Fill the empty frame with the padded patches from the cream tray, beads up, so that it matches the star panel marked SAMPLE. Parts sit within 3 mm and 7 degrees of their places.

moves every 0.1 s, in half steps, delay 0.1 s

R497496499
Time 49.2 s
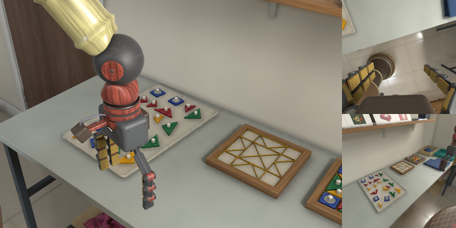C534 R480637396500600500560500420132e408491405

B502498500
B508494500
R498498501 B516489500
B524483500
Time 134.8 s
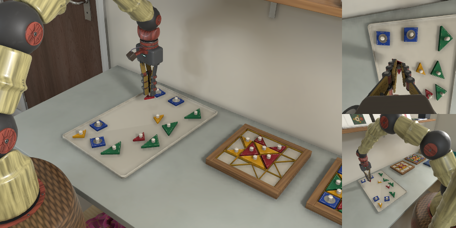C534 R485684566500600501577500436011e444553489

R576480390499430498497
R579482391499426498497
R579488391497426499497
R580490393497426499497
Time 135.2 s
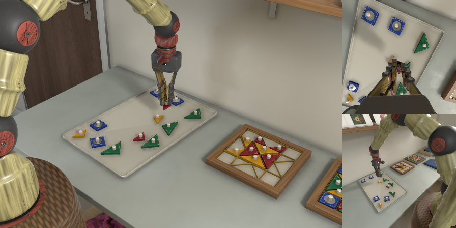C534 R501681545500600501598501481011e451546476

R583492393497426499497
R586494394499426498497
R587498395499428498497
R588500397499428498497
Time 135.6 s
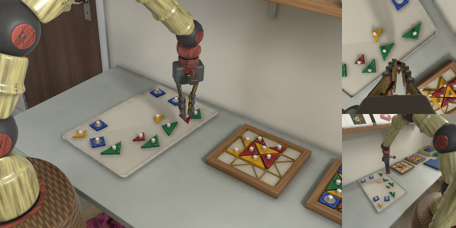C534 R518680524499600501595500532011e459544465

R589502399496426498497
R592504399498426497497
R591504405499426498504
R588506409499428498500
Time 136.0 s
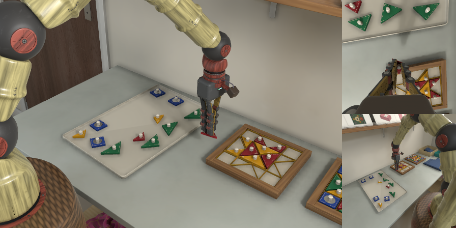C534 R537681504499600501567500575011e468546456

R579510417499432498500
R568514429499440498500
R551512447499452498500
R535510465499468498500
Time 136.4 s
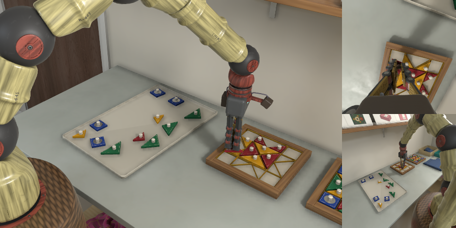C534 R551684489499600501530500595011e477550450

R520504482499484498500
hold
Re509500506
hold
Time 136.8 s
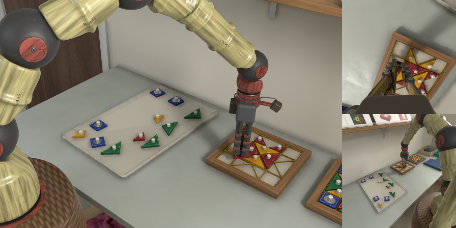C534 R554685487500600500523500597011e478551450

hold
R497512499
R497524499500502500500
R497528499
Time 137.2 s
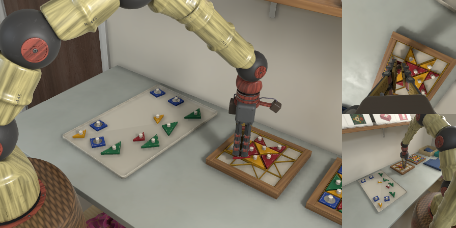C534 R554688487499600500524500597011e480552450

R498520501
R497514499
R497508499
R499502498
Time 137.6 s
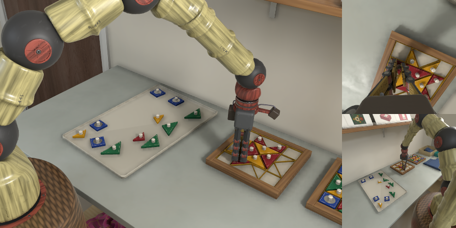C534 R554692487500600500524500597011e481554451

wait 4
R497498499
hold
R496500501
hold
hold
R499496498
hold
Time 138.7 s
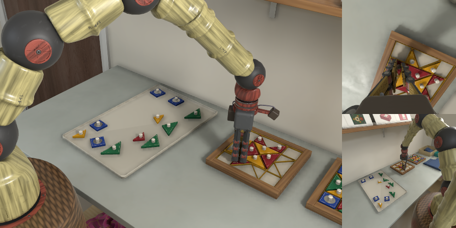C534 R554692487500600500524500597011e481554451

hold
hold
R497496499500500500513
hold
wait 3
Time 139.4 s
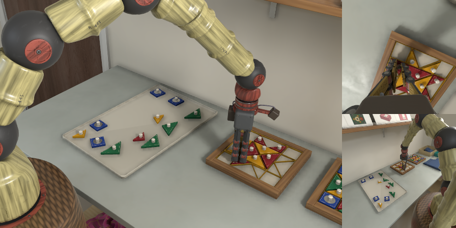C534 R554692487499600500524500597012e481554451

hold
hold
hold
R500492500
R499476498
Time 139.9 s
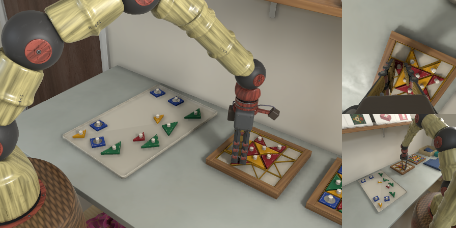C534 R554692487499600500524500597024e481554451

R489464502
R465460509
R437466517500498500500
R411472525
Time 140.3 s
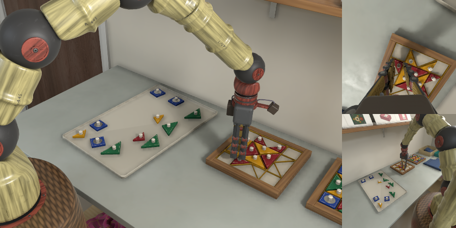C534 R550686488500600500524500597024e475548451

R395476530500496500500
R383480533500496500500
R376484533500494500500
R373488536501494502500
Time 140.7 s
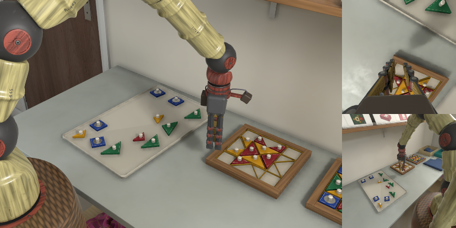C534 R528682495501600500522500598024e461539452

R373490536499494503500
R374492534499494503500
R373494536501494502500
R373494536501494502500
